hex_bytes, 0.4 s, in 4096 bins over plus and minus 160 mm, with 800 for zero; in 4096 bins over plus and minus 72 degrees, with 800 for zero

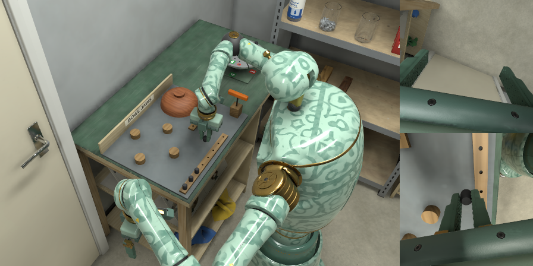R 43 1083 977, -1 100 0, 92 1 -38, 17. L -146 1010 528, 1 100 0, -32 0 -95, 110. Base. Camera 1178, 2 74 68, 100 -2 0

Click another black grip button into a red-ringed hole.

C286E85FC800800800FEF800800800800800800000800800800
